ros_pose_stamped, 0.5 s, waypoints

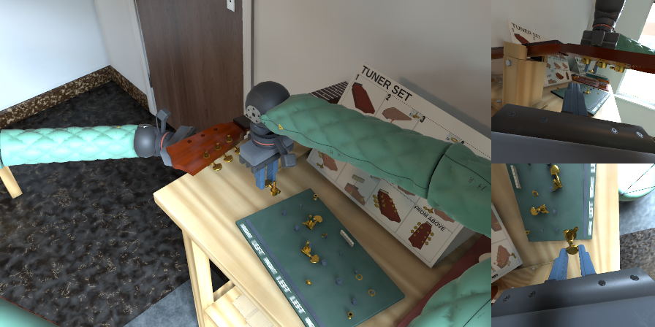R 704 -14 971, 0 0 -100, -92 39 0, 21. L 761 154 936, 6 -98 19, -100 -6 0, 0. Base. Camera 73 -296 1719, 62 33 -71, 46 -89 -1
right_pose: {position: {x: 0.7038, y: -0.0143, z: 0.9705}, orientation: {x: 0.552, y: -0.834, z: -0.001, w: 0.002}}
right_gripper: {position: 0.0211}
left_pose: {position: {x: 0.7612, y: 0.1540, z: 0.9358}, orientation: {x: 0.465, y: -0.437, z: 0.559, w: 0.530}}
left_gripper: {position: 0.0000}
base: {forward: 0.0000, left: 0.0000, turn_left: 0.000}

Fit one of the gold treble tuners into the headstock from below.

right_pose: {position: {x: 0.7509, y: 0.0890, z: 1.0605}, orientation: {x: 0.515, y: -0.857, z: -0.002, w: 0.003}}
right_gripper: {position: 0.0001}
left_pose: {position: {x: 0.7611, y: 0.1538, z: 0.9358}, orientation: {x: 0.465, y: -0.437, z: 0.559, w: 0.530}}
